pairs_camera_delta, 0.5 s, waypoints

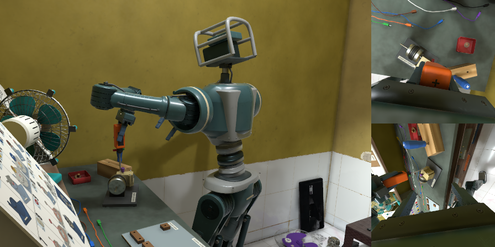R -113 44 1619, -52 77 -37, 47 62 64, 90. L -306 63 1454, -33 94 2, -46 -18 87, 42. Base. Camera 1440, 3 -98 -19

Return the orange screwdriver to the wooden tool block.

R: position x=+0 y=+0 z=+0 rotation rx=+0.0 ry=-0.1 rz=-0.1 | L: position x=-10 y=-33 z=+5 rotation rx=-0.1 ry=-3.2 rz=-0.3 grip=-10 | base forward=+0 left=+0 turn_left=+0.0
